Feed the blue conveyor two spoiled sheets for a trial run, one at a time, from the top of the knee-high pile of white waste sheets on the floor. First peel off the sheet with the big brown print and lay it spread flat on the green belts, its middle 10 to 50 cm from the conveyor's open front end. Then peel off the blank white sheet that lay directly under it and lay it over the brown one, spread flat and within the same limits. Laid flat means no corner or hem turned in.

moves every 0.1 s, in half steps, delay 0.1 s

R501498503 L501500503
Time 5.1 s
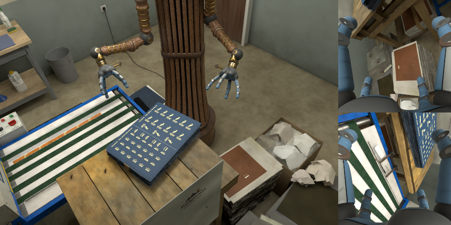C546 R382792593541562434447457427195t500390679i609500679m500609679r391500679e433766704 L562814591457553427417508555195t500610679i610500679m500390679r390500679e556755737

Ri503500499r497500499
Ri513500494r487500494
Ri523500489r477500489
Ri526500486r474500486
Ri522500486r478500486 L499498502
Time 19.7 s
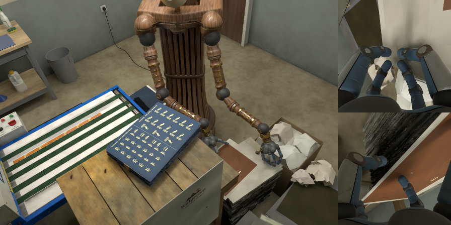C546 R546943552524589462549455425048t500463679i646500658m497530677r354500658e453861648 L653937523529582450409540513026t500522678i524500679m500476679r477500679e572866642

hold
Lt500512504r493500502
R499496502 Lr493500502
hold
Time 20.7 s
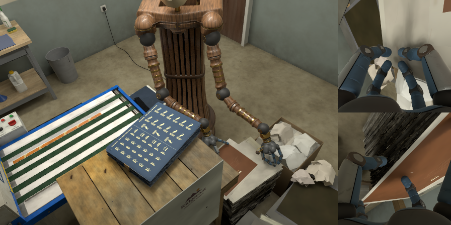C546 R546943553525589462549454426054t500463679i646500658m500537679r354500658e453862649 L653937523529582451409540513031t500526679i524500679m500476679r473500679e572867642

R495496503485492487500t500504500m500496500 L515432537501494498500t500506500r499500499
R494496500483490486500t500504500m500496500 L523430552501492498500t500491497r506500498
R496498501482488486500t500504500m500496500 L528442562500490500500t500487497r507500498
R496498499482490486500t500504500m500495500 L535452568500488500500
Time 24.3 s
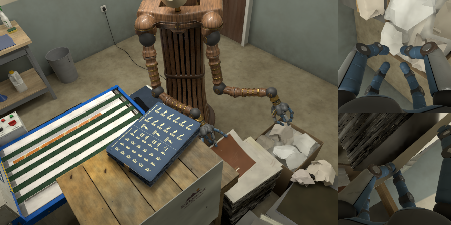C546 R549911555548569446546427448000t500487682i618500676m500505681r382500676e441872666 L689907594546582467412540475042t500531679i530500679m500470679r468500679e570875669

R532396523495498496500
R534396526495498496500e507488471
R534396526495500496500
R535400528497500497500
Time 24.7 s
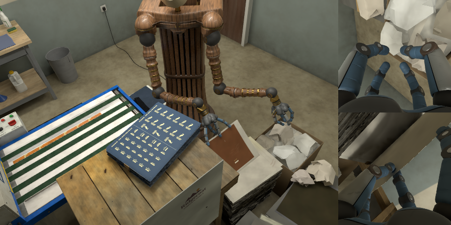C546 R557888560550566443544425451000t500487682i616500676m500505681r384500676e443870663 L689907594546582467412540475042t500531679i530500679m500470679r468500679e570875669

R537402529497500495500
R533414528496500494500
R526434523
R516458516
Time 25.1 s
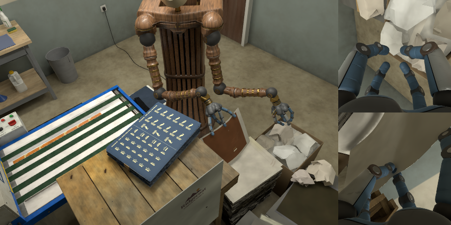C546 R565867566552563442542422453000t500487682i616500676m500505681r384500676e447867656 L689907594546582467412540475042t500531679i530500679m500470679r468500679e570875669

R504480506
hold
R499498502
hold
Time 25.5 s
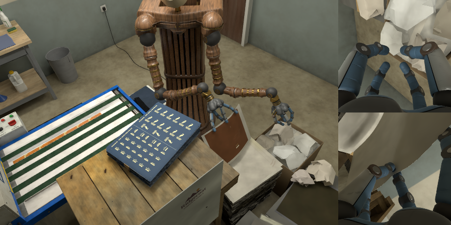C546 R567862567552562441541422454000t500487682i616500676m500505681r384500676e449865654 L689907594546582467412540475042t500531679i530500679m500470679r468500679e570875669

R499498502498500499500
hold
hold
hold
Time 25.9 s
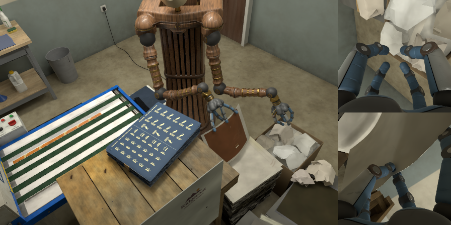C546 R567862567552562441541421454000t500487682i616500676m500505681r384500676e449865654 L689907594546582467412540475042t500531679i530500679m500470679r468500679e570875669

hold
hold
hold
hold
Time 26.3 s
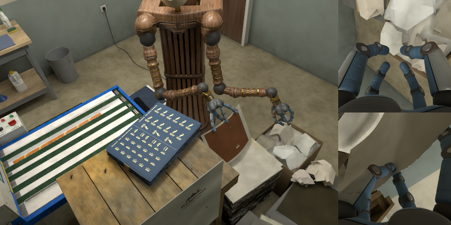C546 R567862567552562441541421454000t500487682i616500676m500505681r384500676e449865654 L689907594546582467412540475042t500531679i530500679m500470679r468500679e570875669

hold
hold
hold
hold
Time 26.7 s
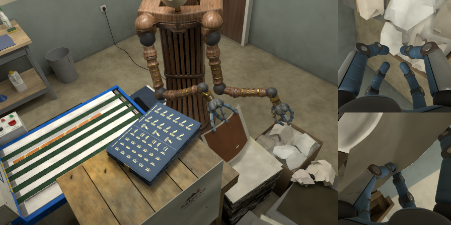C546 R567862567552562441541421454000t500487682i616500676m500505681r384500676e449865654 L689907594546582467412540475042t500531679i530500679m500470679r468500679e570875669

hold
hold
hold
hold
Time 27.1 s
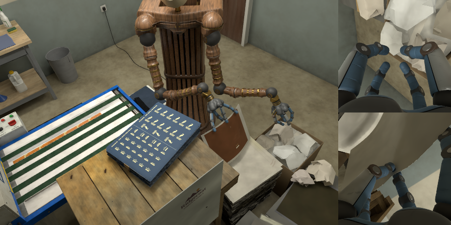C546 R567862567552562441541421454000t500487682i616500676m500505681r384500676e449865654 L689907594546582467412540475042t500531679i530500679m500470679r468500679e570875669

hold
R497494501 L499494502
R497488501e499488496 L499486502e503490499
R499478502e499476496 L499476502e503478499
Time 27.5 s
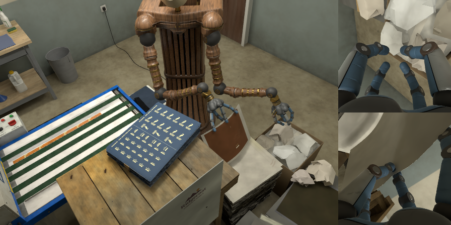C546 R567862567552562441541421454000t500487682i616500676m500505681r384500676e449865654 L689907594546582467412540475042t500531679i530500679m500470679r468500679e570875669

R499466504e499464497 L497466501e501466498
R497456503e501458498 L497458501e501460498
R497448501e502454494 L499448502e501456496
R499446502e502454492 L499444502e504456495
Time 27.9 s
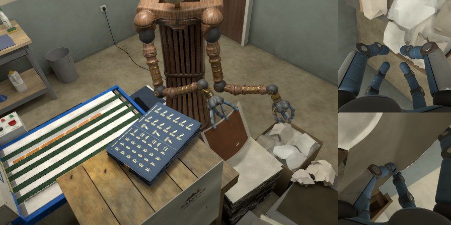C546 R567854567552562441541421454000t500487682i616500676m500505681r384500676e449859654 L689899594546582467412540475042t500531679i530500679m500470679r468500679e570869669

R499450502e502456494 L497450501e501458496
R499456502e501458498 L499458502e501460496
R497458501e501458498 L499458502e501460496
R497460503e500460500 L499458502e501460498
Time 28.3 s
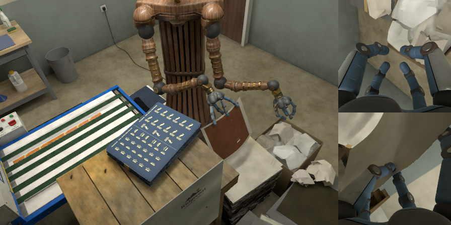C546 R567843567552562441541421454000t500487682i616500676m500505681r384500676e449849653 L689888594546582467412540475042t500531679i530500679m500470679r468500679e570859668

R497460503e501460498 L497458501e501460498
R499460502e501460498 L497460501e501460498
R499458502e501458496 L499458502e501460498
R499460502e501458498 L499460502e501460498
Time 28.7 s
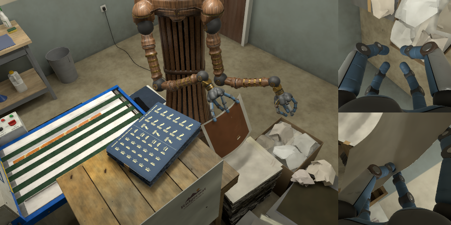C546 R567835567552562441541421454000t500487682i616500676m500505681r384500676e449840653 L689880594546582467412540475042t500531679i530500679m500470679r468500679e570851668

R497458503e501458498 L499458502e501458498
R497456503e501458498 L497456501e501458498
R497456501e501458498 L497456503e501458498
R499458502e501458498 L499458504e501458498
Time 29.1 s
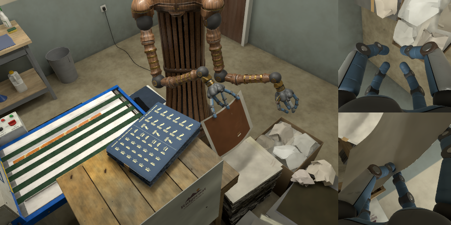C546 R567825567552562441541421454000t500487682i616500676m500505681r384500676e449831653 L689871594546582467412540475042t500531679i530500679m500470679r468500679e570842668

R499456504e501458498 L499456502e501458496
R499458504e501458498 L499456502e501458496
R497460501e501458498 L497458501e501458498
R497464501e500460500 L497464501e500458500
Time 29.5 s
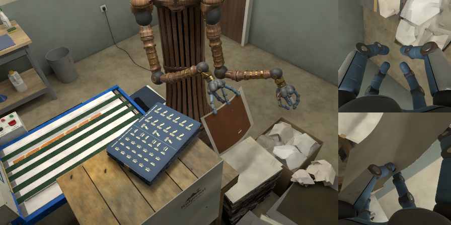C546 R567817567552562441541421454000t500487682i616500676m500505681r384500676e449822653 L689862594546582467412540475042t500531679i530500679m500470679r468500679e570833668

R497472503e499464504 L499472502e500462500
R497484503e499478502 L499484502e501478498
hold
R499498502
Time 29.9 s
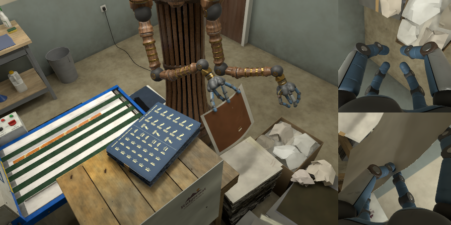C546 R567812567552562441541421454000t500487682i616500676m500505681r384500676e449815654 L689857594546583467412540475042t500531679i530500679m500470679r468500679e570825669

hold
hold
hold
hold
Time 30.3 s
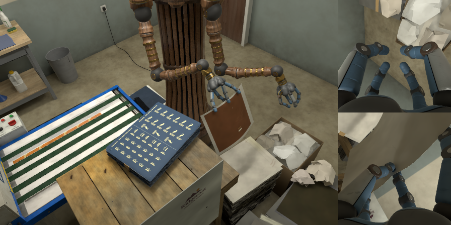C546 R567812567552562441541421454000t500487682i616500676m500505681r384500676e449815654 L689857594546582467412540475042t500531679i530500679m500470679r468500679e570825669

hold
hold
hold
hold
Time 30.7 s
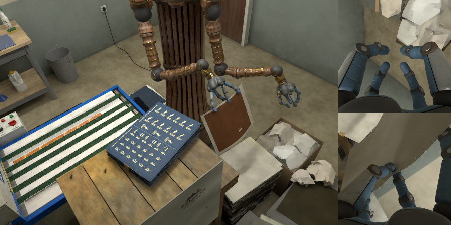C546 R567812567552562441541421454000t500487682i616500676m500505681r384500676e449815654 L689857594546582467412540475042t500531679i530500679m500470679r468500679e570825669

hold
Re492494485
Re484488472
Re480484466
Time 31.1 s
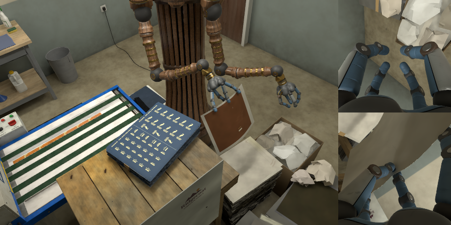C546 R567812567552562441541421454000t500487682i616500676m500505681r384500676e448815653 L689857594546582467412540475042t500531679i530500679m500470679r468500679e570825669

Re478482465
Re478480463
Re477478461
Re478476459
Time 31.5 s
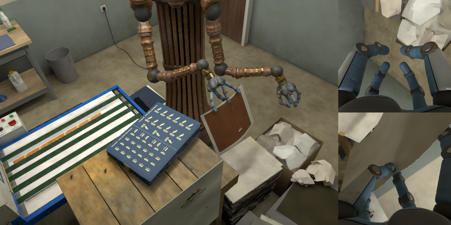C546 R567812567552562441541421454000t500487682i616500676m500505681r384500676e443812646 L689857594546582467412540475042t500531679i530500679m500470679r468500679e570825669

Re478474457
Re478472457
Re479468455
Re479466455
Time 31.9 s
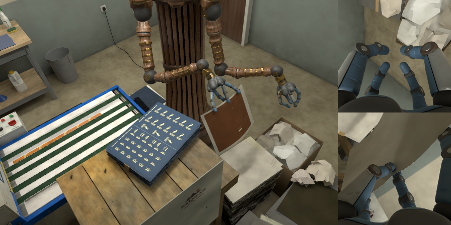C546 R567812567552562441541421454000t500487682i616500676m500505681r384500676e438807638 L689857594546582467412540475042t500531679i530500679m500470679r468500679e570825669

Re479464455
Re479460453
Re481458454
R497482503e486460460
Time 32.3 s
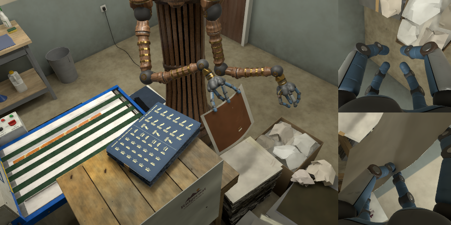C546 R567812567552561441541421454000t500487682i616500676m500505681r384500676e433799629 L689857594546582467412540475042t500531679i530500679m500470679r468500679e570825669

R494456504501498498500e493468468
R494424506499496497500e499468470
R495396509497496497500e505460464
R498378512497496497500e512450458
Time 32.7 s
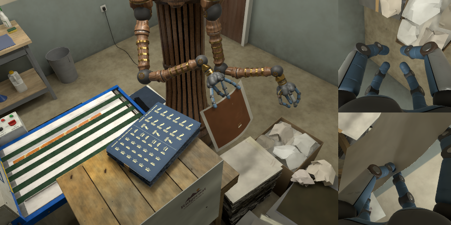C546 R566800568554560441541420455000t500487682i616500676m500505681r384500676e430792622 L689857594546582467412540475042t500531679i530500679m500470679r468500679e570825669

R499374515497494497500e516446457
R500372513497494497500e516442457
R500372513496496494500e518438458
R498370514496496494500e519436460
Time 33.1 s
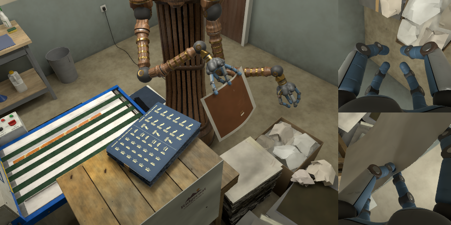C546 R567773570557558442540418459000t500487682i616500676m500505681r384500676e433780612 L689857594546582467412540475042t500531679i530500679m500470679r468500679e570825669

R494370513496496494500e519436462
R491372510494496494500e514434464
R484372503494498494500e509434467
R472376497494500492500e500438473
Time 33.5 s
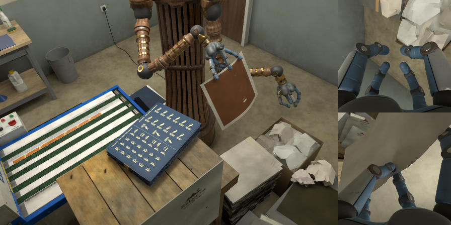C546 R566744572561553441538415463000t500487682i616500676m500504681r384500676e436766604 L689857594546582467412540475042t500531679i530500679m500470679r468500679e570825669

R458382488492502491500e487444477
R438394478490506492500e470454482
R419410470492508493500e453468489
R404430460492512491500e438486497
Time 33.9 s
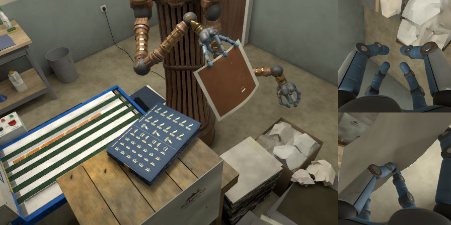C546 R555720568562546437533411467000t500487682i616500676m500504681r384500676e433753598 L689857594546582467412540475042t500531679i530500679m500470679r468500679e570825669

R393450455492514491500
R387466453494516494500
R385478454493516496500
R384490456495518496500e421520523
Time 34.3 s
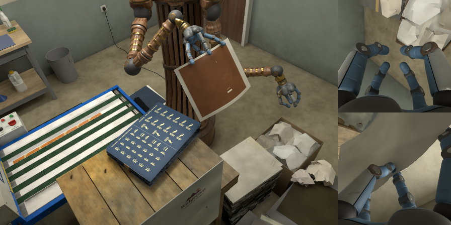C546 R531710558557540428524408468000t500487683i616500676m500504681r384500676e418752599 L689857594546582467412540475042t500531679i530500679m500470679r468500679e570826669

R381498459495520496500e422522527
R380502463496520499500e429526530
R379506465498520499500e433530533
R379508465498522499500e436530536
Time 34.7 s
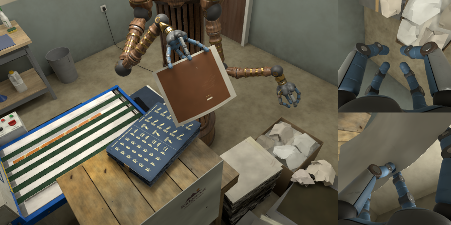C546 R505709548547536420518407468000t500486683i616500676m500504681r384500676e401758605 L689857594546583467412540475042t500531679i530500679m500470679r468500679e570825669

R380512469498522499500e434530540
R378514473498522499500e440530542
R377512477498522499500e443532545
R377512479500522500500e448526544
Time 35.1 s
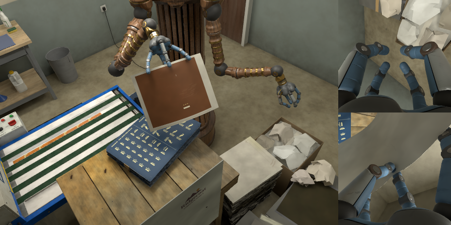C546 R477712541534535413512406467000t500486683i616500676m500504681r384500676e387764614 L689857594546583467412540475042t500531679i530500679m500470679r468500679e570825669

R375512483500522500500e449524547
R374512486500522500500e451524547
R375508491500522500500e455520546
R373506496500522500500e457518547
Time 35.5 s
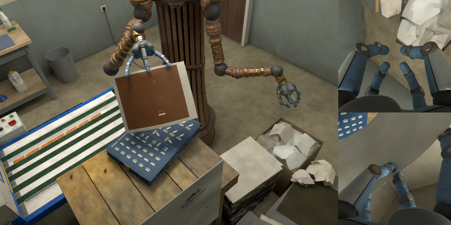C546 R449715537520535408507406466000t500486683i616500676m500504681r384500676e375770625 L689857594546583467412540475042t500531679i530500679m500470679r468500679e570825669

R374504501500522500500e460516546
R374500505502522501500e460512544
R373496509502522501500e463508543
R374494514500522500500e462508545
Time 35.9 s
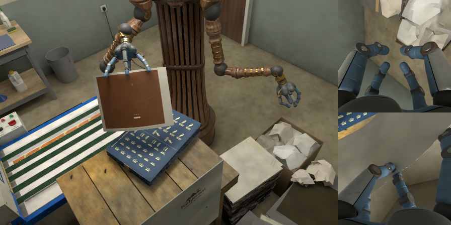C546 R421716537505536407501407464000t500486683i616500676m500504681r384500676e366774636 L689857594546582467412540475042t500531679i530500679m500470679r468500679e570825669

R376492519500520500500e462506545
R376488525500520500500e465502543
R377488529500520500500e469500543
R378488532500522500500e469500543
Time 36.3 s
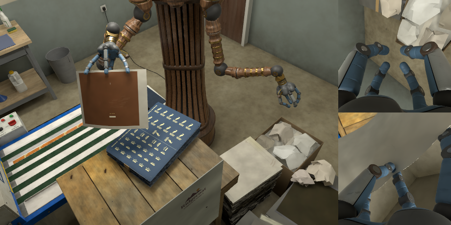C546 R393715542491536407496407465000t500486683i616500676m500504681r384500676e358775646 L689857594546582467412540475042t500531679i530500679m500470679r468500679e570825669

R379488534500522500500e469498543
R380490539502522501500e471500543
R381494541502522501500e476502543
R384500546500522500500e481508546
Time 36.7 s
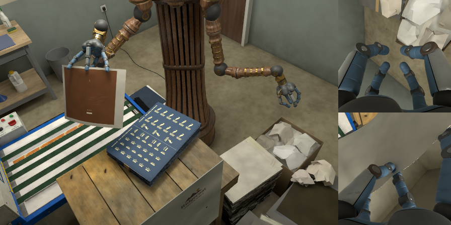C546 R366713550476536410490407465000t500486683i616500676m500504681r384500676e351775657 L689857594546582467412540475042t500531679i530500679m500470679r468500679e570825669

R387508549500524500500e485514548
R392522553502526501500e493522548
R400538556503528499500
R414560556503530497500e530556537
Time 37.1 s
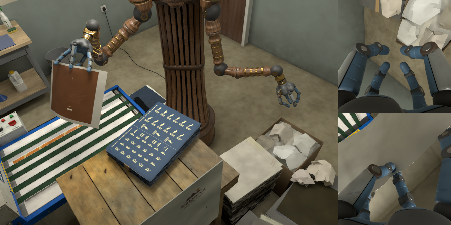C546 R340716561461537416484407466000t500486683i616500676m500504681r384500676e348778668 L689857594546582467412540475042t500531679i530500679m500470679r468500679e570825669

R434584554503532497500e547572536
R455602546505530497500e558580540
R474612540505528497500e569584541
R489618534505524497500e582584539
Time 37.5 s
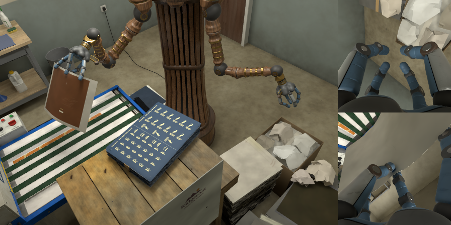C546 R326736572445541428474409468000t500486683i616500676m500504681r384500676e357793677 L689857594546582467412540475042t500531679i530500679m500470679r468500679e570825669

R501622530505522497500e593582537
R508622526505520497500e598576534
R512618523504518495500e601568531
R511614518504514495500e605558528
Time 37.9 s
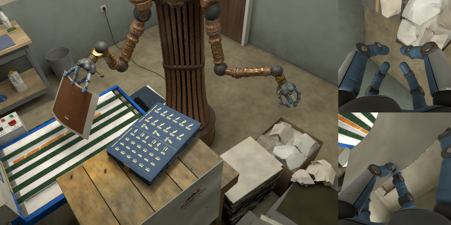C546 R326763579435544438467410470000t500486683i616500676m500504681r384500676e377811686 L689857594546582467412540475042t500531679i530500679m500470679r468500679e570825669

R512612514506512496500e603548525
R513608513506508496500e598540523
R513602511506506494500e594532520
R522594518504504493500e598526517
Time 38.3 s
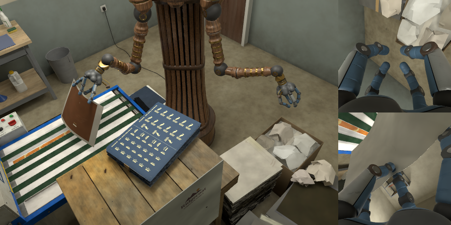C546 R328788582432549445462413469000t500486683i616500676m500504681r384500676e400823692 L689857594546582467412540475042t500531679i530500679m500470679r468500679e570825669

R534584530504502493500
R546576540506500494500
R551572544507500492500
R551570544507500492500
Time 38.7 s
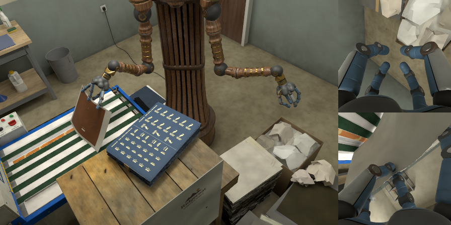C546 R337807588435555448457416466000t500487683i616500676m500504681r384500676e426828695 L689857594546582467412540475042t500531679i530500679m500470679r468500679e570825669

R549570543506502494500
R550572541504502493500
R547572543504500493500e620476514
R545570542506500494500
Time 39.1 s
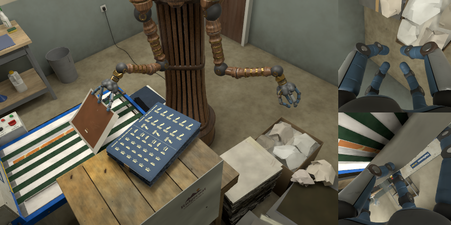C546 R348822597438560450453420463000t500486683i616500676m500504681r384500676e455826698 L689857594546582467412540475042t500531679i530500679m500470679r468500679e570825669

R546570540506502494500
R544574540506502494500
R541576536506500494500e571472521
R538574533504500493500
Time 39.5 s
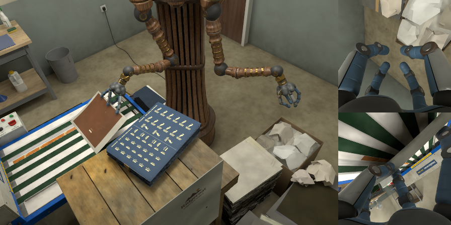C546 R359839606441565453449424460000t500486683i616500676m500504681r384500676e476820702 L689857594546582467412540475042t500531679i530500679m500470679r468500679e570825669

R534572530504502495500
R527570526504502495500
R522566522504500495500
R517560518504500495500e519490506
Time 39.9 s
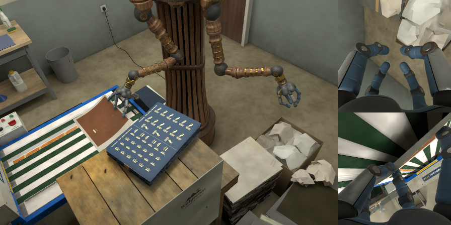C546 R366855611443568455446427458000t500486683i616500676m500504681r384500676e487815707 L689857594546583467412540475042t500531679i530500679m500470679r468500679e570825669

R513552513504500495500e515492501
R508536509e506496500
R503516505
R501504504
